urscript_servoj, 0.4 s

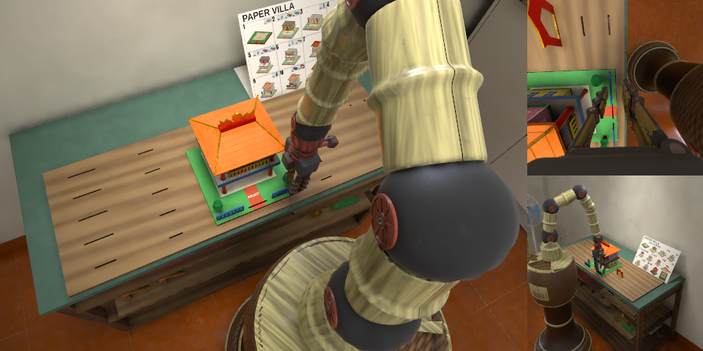R joints 43 11 48 109 1 12 -110, 310 -257 104, 0 1 -100, -91 41 0, 28. Torso joints 328. Base. Camera 120 173 984, 27 -39 -88, -76 -65 6
servoj([0.7485, 0.1854, 0.8451, 1.9054, 0.0250, 0.2094, -1.9173])
rq_move(201)
set_torso([0.328])
set_base([0.000, 0.000, 0.0000])

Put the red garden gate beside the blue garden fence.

servoj([0.8562, 0.2699, 0.7477, 1.7502, 0.0034, 0.3807, -2.0033])
set_base([0.000, 0.000, 0.0002])
